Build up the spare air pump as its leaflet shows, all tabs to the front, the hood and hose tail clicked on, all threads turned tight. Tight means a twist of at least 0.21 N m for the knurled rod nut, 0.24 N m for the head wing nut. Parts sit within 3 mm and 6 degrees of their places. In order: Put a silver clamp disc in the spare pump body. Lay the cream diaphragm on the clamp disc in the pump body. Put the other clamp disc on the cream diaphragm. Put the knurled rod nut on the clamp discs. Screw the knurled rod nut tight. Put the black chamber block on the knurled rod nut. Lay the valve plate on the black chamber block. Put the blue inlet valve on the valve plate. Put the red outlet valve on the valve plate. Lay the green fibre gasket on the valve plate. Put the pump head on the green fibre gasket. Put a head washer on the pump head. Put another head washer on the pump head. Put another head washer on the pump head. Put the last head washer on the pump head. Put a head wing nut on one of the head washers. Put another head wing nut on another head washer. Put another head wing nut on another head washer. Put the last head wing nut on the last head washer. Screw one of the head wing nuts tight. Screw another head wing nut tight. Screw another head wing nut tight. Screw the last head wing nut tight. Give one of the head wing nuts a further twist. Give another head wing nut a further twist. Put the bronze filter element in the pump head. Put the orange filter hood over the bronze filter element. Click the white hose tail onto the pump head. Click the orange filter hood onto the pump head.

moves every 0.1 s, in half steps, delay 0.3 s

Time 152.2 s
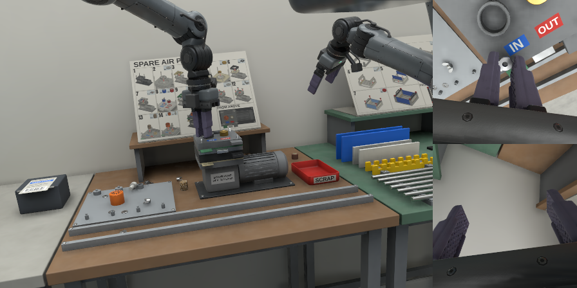C514 R589537559478579557425523438094e640530455 L490558499500600500582500443017e445457450

hold
hold
hold
L500504500502500499500
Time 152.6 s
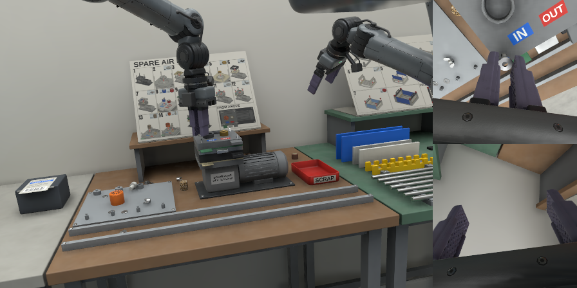C514 R589537559478579557425523438094e640530455 L488557497500600500582500443017e444457447

L498510501
L499512498
L500512500
L500514500
L500514500
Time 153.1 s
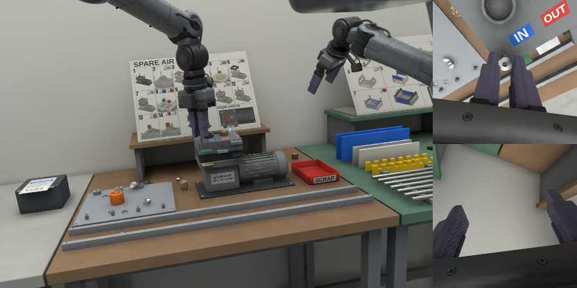C514 R589537559478579557425523438094e640530455 L487558497501600501582500443017e443457447

L500512500
L500508500
hold
hold
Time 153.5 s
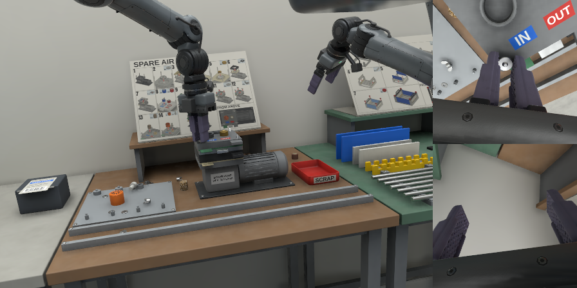C514 R589537559478579557425523438094e640530455 L487561497501600501582500443017e444459447

L500500500500500500510
L500500500500500500509
hold
hold
hold
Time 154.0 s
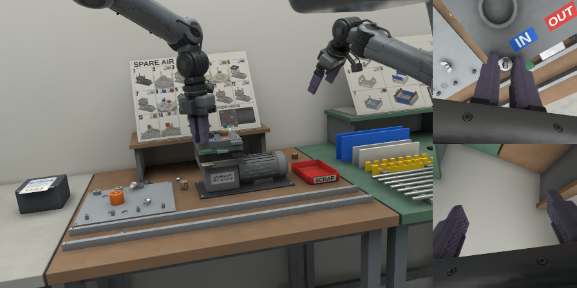C514 R589537559478579557425523438094e640530455 L487562497501600501582500443017e444460447

hold
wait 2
L497492500500500500507
L493482498
L475470492500504500500
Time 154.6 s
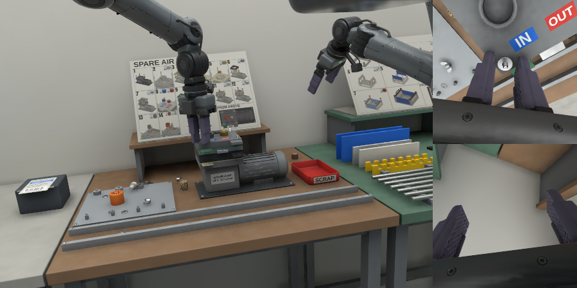C514 R589537559478579557425523438094e640530455 L487562497501600501582500443026e444460447

L454464484500508500500
L430466476500512500500
L412476470498512501500
L403494467498512501500
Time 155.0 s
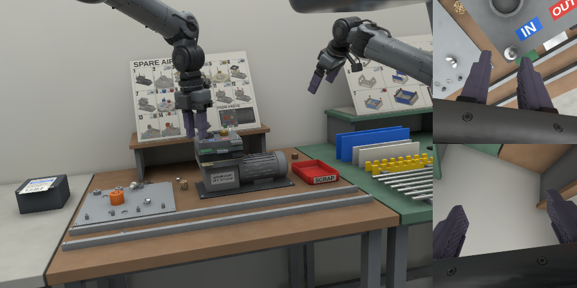C514 R590537560478579557425523438094e640530455 L483557496501600501581500441033e442457445

L402512465500512500500e485490439
L406530467500510500500
L409542470500510500500
L417558471500510500500
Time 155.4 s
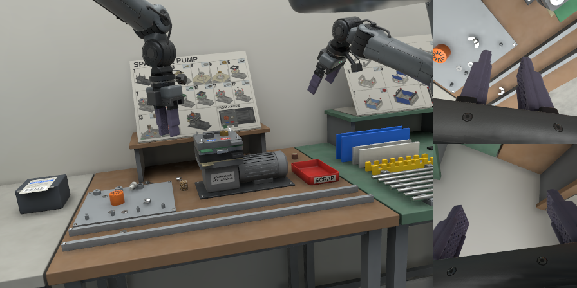C514 R589537559478579557425523438094e640530455 L464554489500600501575500434033e437453430

L425568474500510500500
L436580478500508500500
L448586482500508500500
L459588485501508502500
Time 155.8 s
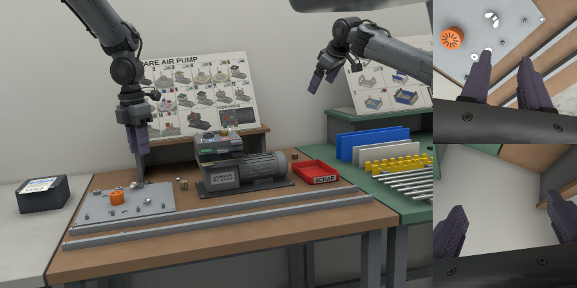C514 R589537559478579557425523438094e640530455 L445564482501600500570500428033e436454421

L467582489501506502500
L478564493
L487540498501502502500
L496518498
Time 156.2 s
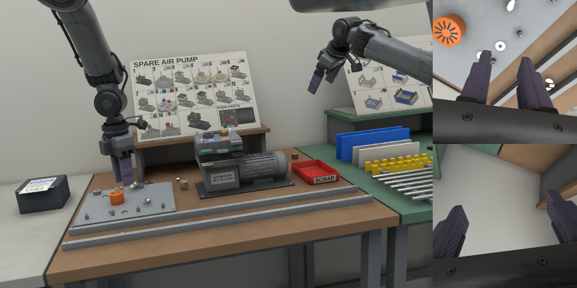C514 R589537559478579557425523438094e640530455 L434583478501600500565499424033e437462423

hold
L500500500
hold
L500502500
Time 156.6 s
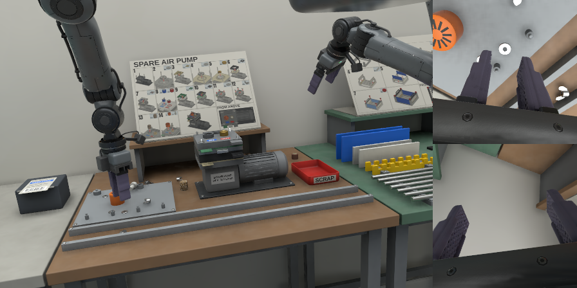C514 R589537559478579557425523438094e640530455 L431591478501600501564500423033e439468426

L500516500
L500532500497500500500
L503542500
L501544502
L499534498
L500520500
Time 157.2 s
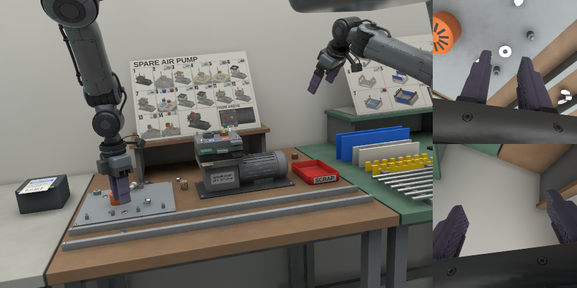C514 R589537559478579557425523438094e640530455 L431595478501600500564499423033e440470428

L498508501
hold
hold
L500502500500500500480
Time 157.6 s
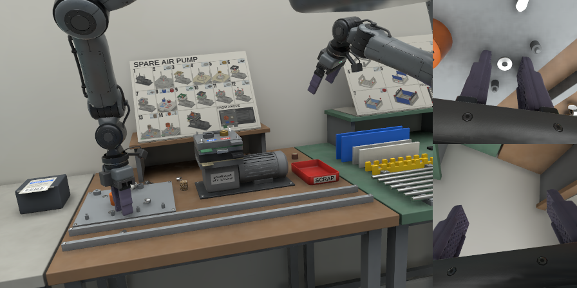C514 R590537559478579557425523438094e640530455 L431602478501600499564499423033e442475432

hold
hold
hold
hold
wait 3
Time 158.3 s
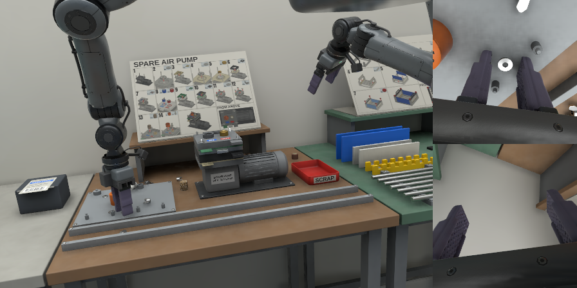C514 R589537559478579557425523438094e640530455 L431602478500600500564500423026e442475431

L502502499500500500494
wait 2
L502494499
L501482502
L504460507500502500500e488468495
L513440515500504500500
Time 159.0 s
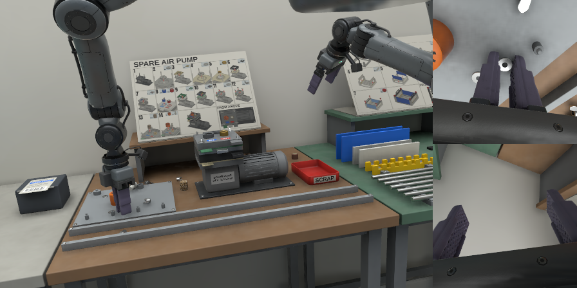C514 R589537560478579557425523438094e640530455 L431602478500600500564500423017e442475431

L528426526500508500500
L542418537499512498500
L552418545499516498500
L559422550498518501500
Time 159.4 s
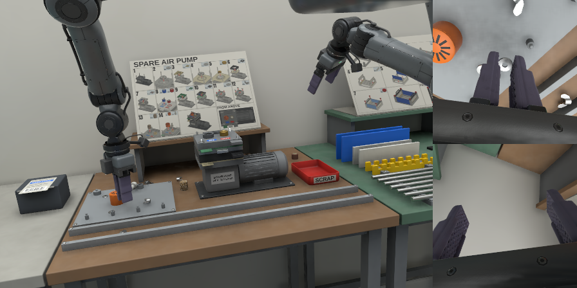C514 R589537559478579557425523438094e640530455 L433592480500600500562500422017e440469430

L564428553498518501500
L567432556500518500500
L569438559499518498500
L572444562499520498500
